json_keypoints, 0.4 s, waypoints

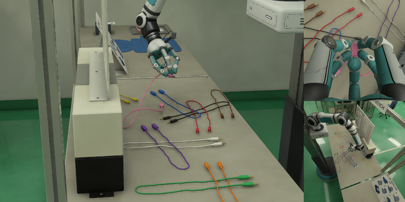R 442 -188 174, -29 62 -73, 92 -3 -39, 24, tips 0 -24 146, 23 -8 147, 10 11 146, 13 -17 94, -12 -5 145. Base. Camera 724 1569 716, -11 -93 -35, -99 12 0
{"arm": {"points": [477.4, -263.2, 261.1, 422.3, -187.9, 182.5, 462.5, -189.1, 165.3], "thumb": [0.0, -23.9, 146.4], "index": [23.4, -7.5, 146.7], "middle": [9.9, 10.5, 145.6], "ring": [12.6, -17.0, 93.7], "little": [-12.1, -5.0, 144.7]}, "base": [0.0, 0.0, 0.000]}

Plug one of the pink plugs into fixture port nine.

{"arm": {"points": [471.8, -265.8, 254.9, 462.0, -171.9, 179.3, 485.0, -184.5, 166.4], "thumb": [0.0, -24.9, 146.7], "index": [23.5, -7.1, 146.4], "middle": [-0.3, 2.3, 138.1], "ring": [12.5, -17.3, 93.7], "little": [-1.4, 1.6, 137.2]}, "base": [0.2, 0.3, 0.000]}
